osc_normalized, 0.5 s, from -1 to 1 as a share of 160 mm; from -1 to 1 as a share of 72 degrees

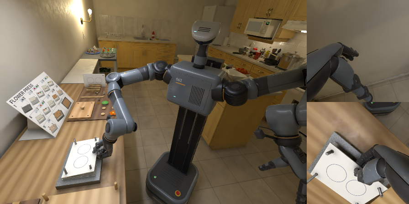R 596 -255 939, 60 -63 -48, -42 26 -87, 0, tips 21 53 117, 25 69 126, 6 66 126, -13 40 66. L 379 443 1116, -1 0 -100, -50 -87 1, 96, tips 17 13 122, 29 -106 123, 6 -107 125, -18 -107 121. Camera 839 223 1548, -72 -45 -53, -57 82 8

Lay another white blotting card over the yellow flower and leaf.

[-0.021, 0.018, -0.019, 0.111, 0.086, -0.006, 0.57, -0.019, -0.127, 0.035, 0.002, 0.006, -0.007, 0.000, 0.040, -0.004, 0.000, 0.000, 0.000, 0.000, 0.000, 0.000, 0.000, 0.000, 0.000, -1.00, 0.000, 0.000, 0.000, 0.000, 0.000, 0.000, 0.000, 0.000, 0.000, 0.000, 0.000, 0.000]
